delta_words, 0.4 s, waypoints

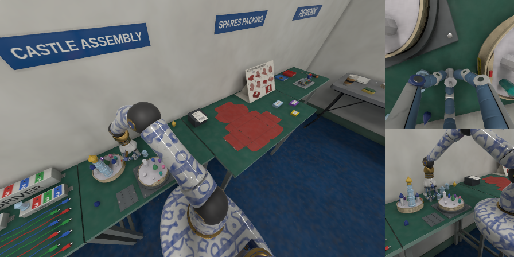R -367 710 423, 0 100 0, -97 0 26, 18, tips 0 -16 147, 15 9 147, -15 9 147. Base. Camera 739, 0 73 68, 100 0 0

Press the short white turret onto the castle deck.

R open 17t500535473i459476458m541476459 B500500500
